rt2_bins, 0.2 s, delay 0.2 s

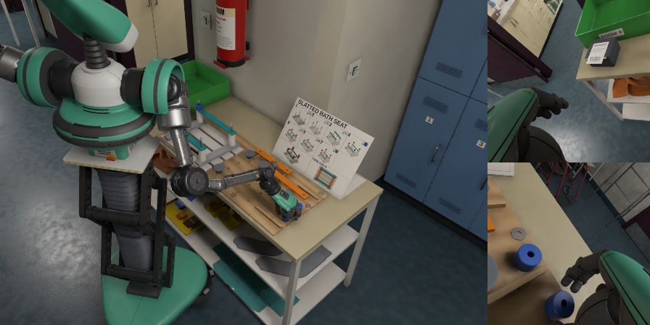R 69 -628 37, 0 0 -100, -18 -98 0, 44, tips 15 18 125, 24 76 126, 6 76 125, -10 40 66, -22 39 59. L 329 378 331, 0 0 -100, -100 -1 0, 96, tips 15 12 123, 21 -106 124, 4 -106 125, -13 -107 122, -28 -104 102. Base. Camera -1022 -634 1220, 75 13 -65, 18 -98 2

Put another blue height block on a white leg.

0 128 128 128 128 128 128 161 128 132 128 128 122 128 128 124 128 128 128 128 128 128 128 128 128 128 128 128 128 0 128 128 128 128 128 128 128 128 128 128 128 128 128 128 128 128 128 128
